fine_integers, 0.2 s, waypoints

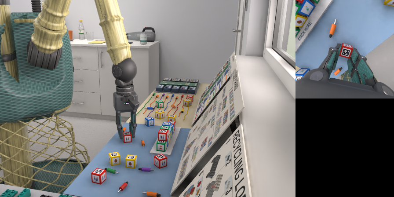R 338 -610 733, 0 -1 -100, -100 7 0, 29. Base. Camera 111 -1584 1168, 29 91 -29, 95 -30 0
33838,-60973,73348,21403,-22961,132,2898,0,0,0

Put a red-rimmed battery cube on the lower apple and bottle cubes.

36561,-61217,76951,21338,-23012,81,2104,6,3,0
